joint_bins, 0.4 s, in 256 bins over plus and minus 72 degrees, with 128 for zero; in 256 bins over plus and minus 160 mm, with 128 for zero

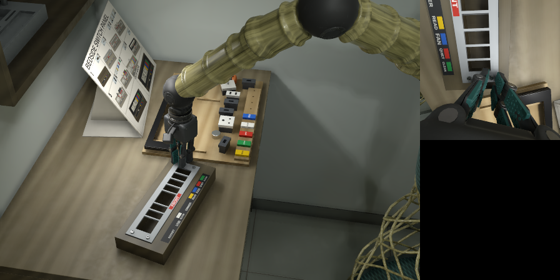R joints 125 -13 -35 103 54 -45 96, 721 -408 846, 1 0 -100, 45 -90 0, 16. Torso joints 584. Base. Camera 1052 649 1868, -28 -70 -65, -93 36 0

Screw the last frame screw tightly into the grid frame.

130 131 131 128 122 131 111 36 128 128 128 128
